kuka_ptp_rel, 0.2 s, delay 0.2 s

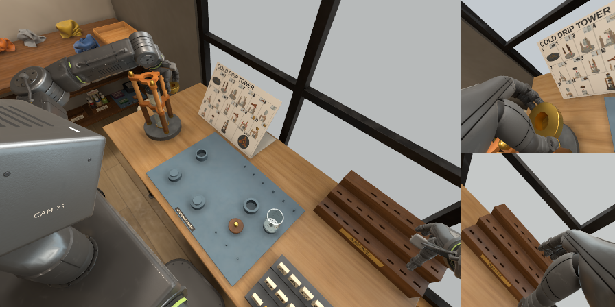R joints 131 80 -119 98 -93 66 -162, 519 -442 335, 0 0 -100, 100 0 0, 81, tips 13 -10 103, 18 89 104, 3 90 105, -11 90 102, -24 88 86. L joints 116 72 -102 102 70 -81 57, 535 412 343, -1 -1 -100, -88 -47 1, 47, tips 13 -10 104, 20 -69 105, 5 -70 105, -8 -35 48, -18 -35 43. Torso joints 752. Base. Camera 141 -205 820, 48 39 -78, 66 -75 3

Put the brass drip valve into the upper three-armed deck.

R: PTP_REL {A1 -0.04, A2 0.01, A3 -0.02, A4 0.02, A5 -0.03, A6 -0.06, A7 0.02}
L: PTP_REL {A1 3.95, A2 -0.57, A3 -4.72, A4 -7.44, A5 0.61, A6 0.83, A7 -3.29}
L: GRIP(32.1)
